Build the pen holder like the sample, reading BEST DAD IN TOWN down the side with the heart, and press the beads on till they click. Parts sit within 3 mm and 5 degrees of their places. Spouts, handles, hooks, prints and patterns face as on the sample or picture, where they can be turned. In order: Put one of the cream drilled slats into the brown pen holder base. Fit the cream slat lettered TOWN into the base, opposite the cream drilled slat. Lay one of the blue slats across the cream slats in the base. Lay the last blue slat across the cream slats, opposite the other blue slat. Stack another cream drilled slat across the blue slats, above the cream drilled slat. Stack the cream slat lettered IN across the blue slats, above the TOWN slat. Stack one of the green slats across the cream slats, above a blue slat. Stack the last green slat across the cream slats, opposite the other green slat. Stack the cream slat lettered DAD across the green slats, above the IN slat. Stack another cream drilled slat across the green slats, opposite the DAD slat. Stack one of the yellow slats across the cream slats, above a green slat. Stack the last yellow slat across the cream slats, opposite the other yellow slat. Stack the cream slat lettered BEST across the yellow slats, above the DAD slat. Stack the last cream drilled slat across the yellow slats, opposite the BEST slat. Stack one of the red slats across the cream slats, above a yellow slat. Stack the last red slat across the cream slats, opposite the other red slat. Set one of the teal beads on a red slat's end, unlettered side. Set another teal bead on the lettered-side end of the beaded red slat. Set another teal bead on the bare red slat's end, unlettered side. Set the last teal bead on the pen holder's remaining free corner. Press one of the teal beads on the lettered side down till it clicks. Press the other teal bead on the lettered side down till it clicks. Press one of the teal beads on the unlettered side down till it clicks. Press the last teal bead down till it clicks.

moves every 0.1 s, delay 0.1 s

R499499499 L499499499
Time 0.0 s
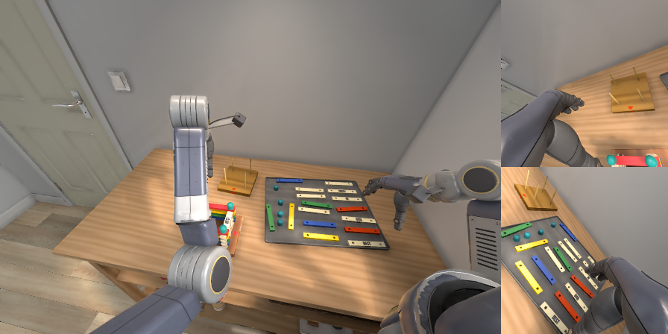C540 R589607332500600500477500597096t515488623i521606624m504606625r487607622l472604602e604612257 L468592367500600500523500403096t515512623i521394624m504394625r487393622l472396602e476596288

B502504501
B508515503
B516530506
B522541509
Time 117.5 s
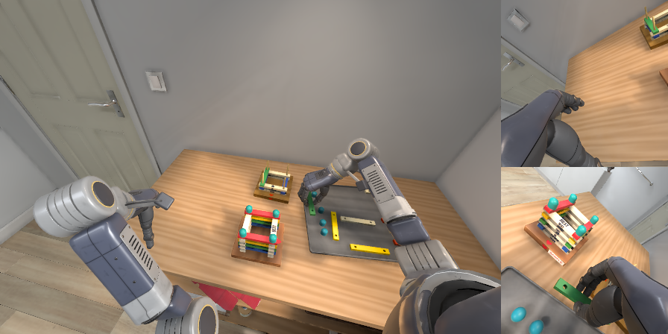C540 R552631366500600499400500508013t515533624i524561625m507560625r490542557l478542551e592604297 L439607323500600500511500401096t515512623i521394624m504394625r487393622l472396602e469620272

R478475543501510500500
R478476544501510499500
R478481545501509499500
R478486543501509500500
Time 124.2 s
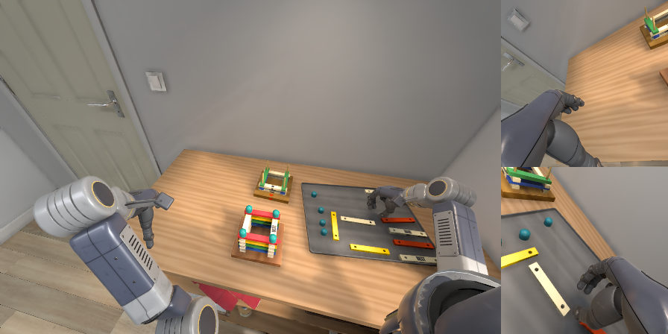C540 R618641353500600500490500599024t515527625i524566625m507566626r490540566l478539560e598618261 L439607323500600500511500401096t515512623i521394624m504394625r487393622l472396602e469620272

R541509477500518499500e499503484
R539508478500517499500e495505491
R530507483500513500500e492507499
R518504489500508500500
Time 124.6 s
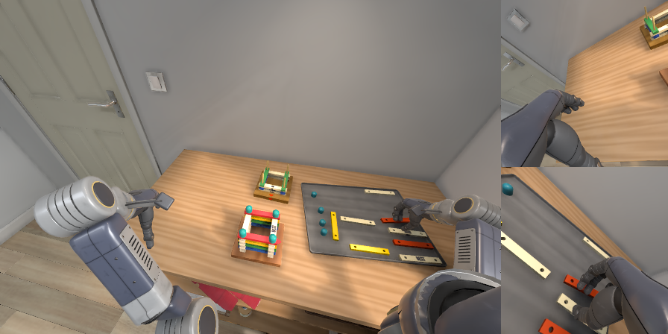C540 R634646344499600500514500599024t515527625i524566625m507566626r490540566l478539560e596621257 L439607323500600500511500401096t515512623i521394624m504394625r487393622l472396602e469620272

R508501495
R502499498500501499500
hold
hold
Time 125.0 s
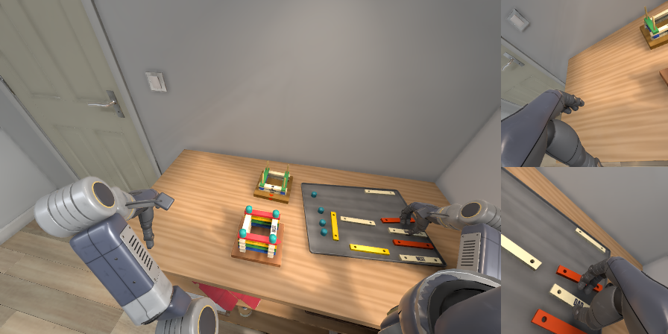C540 R637646343500600500517500598024t515527625i524566625m507566626r490540566l478539560e595621256 L439607323500600500511500401096t515512623i521394624m504394625r487393622l472396602e469620272

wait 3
R499500500
hold
R499499499
hold
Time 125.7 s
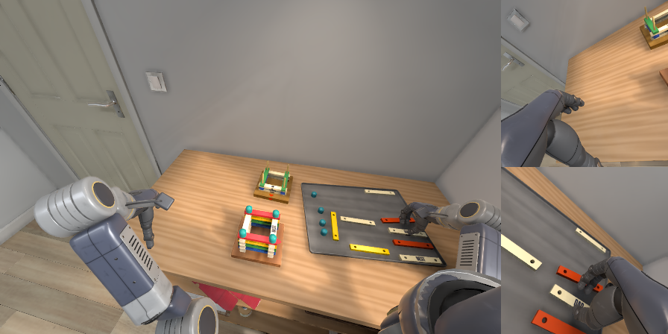C540 R637646343500600500517500598024t515527625i524566625m507566626r490540566l478539560e595621257 L439607323500600500511500401096t515512623i521394624m504394625r487393622l472396602e469620272

hold
R500504499
R500508499
R499511499
R499512499
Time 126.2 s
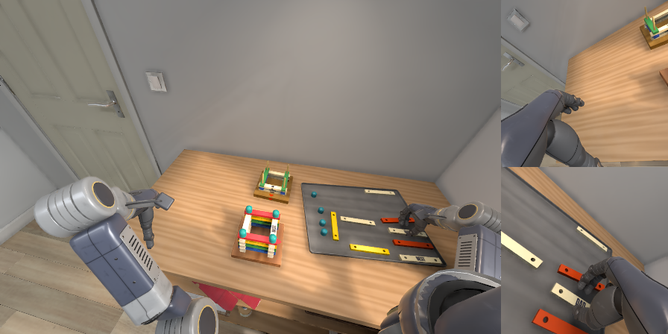C540 R637650343500600500517500598024t515527625i524566625m507566626r490540566l478539560e594622256 L439607323500600500511500401096t515512623i521394624m504394625r487393622l472396602e469620272

R499510499
R499507499
R499504499
R500501499
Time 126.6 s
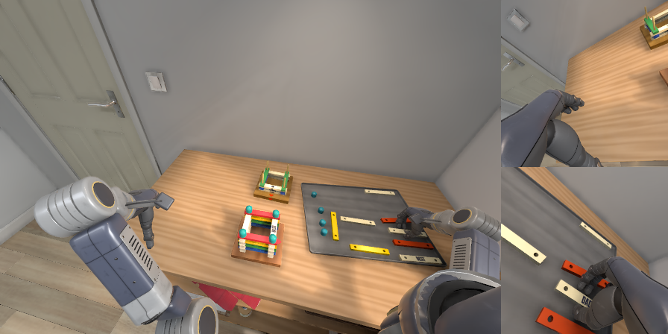C540 R637653344500600500517500598024t515527625i524566625m507566626r490540566l478539560e593623256 L439607323500600500511500401096t515512623i521394624m504394625r487393622l472396602e469620272

Rt500506500i500496500m500495500
Rm500494500
Rt500507499i500495500m500494499
Rt500506499i500495500m500495499
Rt500506498i500499499m500498499
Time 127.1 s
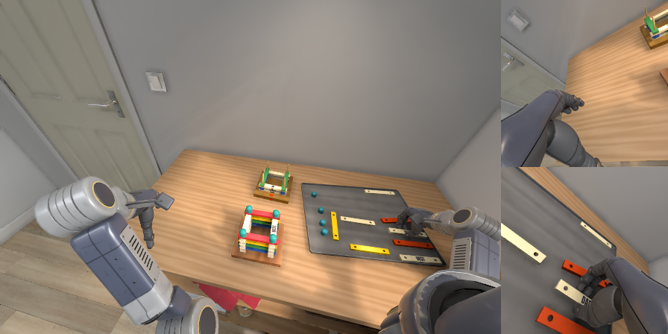C540 R637653344500600500517500598016t515531625i524562625m507561626r490540566l478539560e593623257 L439607324500600500511500401096t515512623i521394624m504394625r487393622l472396602e469620272

Rt501513496i499496498m499495498r500500498l501501498
Rt502521493i498493497m499492496r500500497
Rt502521493i498491498m499490496l501500497
Ri499491497r500500497l501500498
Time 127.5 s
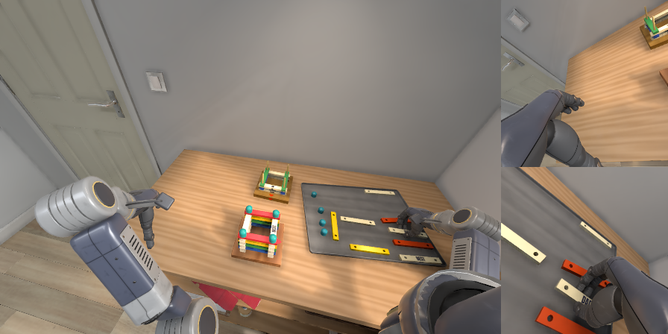C540 R637653344500600500517500598014t515533624i523561625m506561625r490541564l479540558e593623256 L439607323500600500511500401096t515512623i521394624m504394625r487393622l472396602e469620272

Ri499491497r500500497l500500498
Rt501520493r500500497l500500498
Rr500500497l500500498
hold
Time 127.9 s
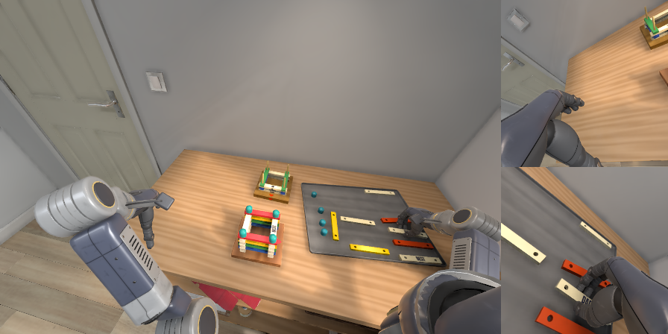C540 R637653344500600500517500598013t515533624i524561625m506560625r490540560l479540555e593623256 L439607323500600500511500401096t515512623i521394624m504394625r487393622l472396602e469620272

R499499499r500501497l500501498
R499492499
R497482500
R489470503r499501499l500501498
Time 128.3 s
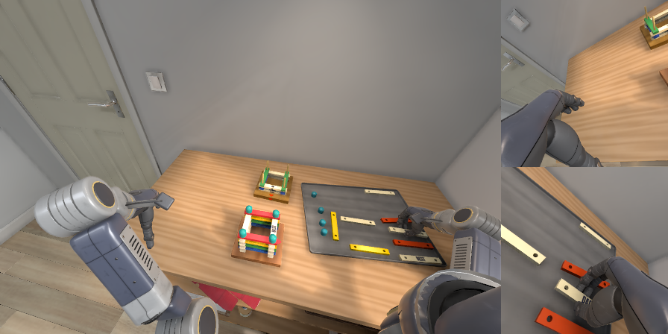C540 R636650343500600500517500598013t515533624i524561625m506560625r491541557l479541553e594622256 L439607323500600500511500401096t515512623i521394624m504394625r487393622l472396602e469620272

R478463508
R465470514500501500500
R455481517500502500500r500501499e497502509
R450487519500502500500e496503511
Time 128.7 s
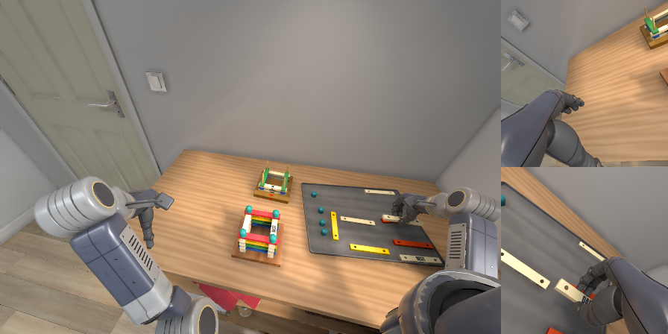C540 R623638350500600500519500598013t515533624i524561625m506560625r490542556l478541551e594622260 L439607323500600500511500401096t515512623i521394624m504394625r487393622l472396602e469620272

R451487519e496501514
R451488519500501500500e496499518
R451488519500502500500e496498520
R451487520e497496523
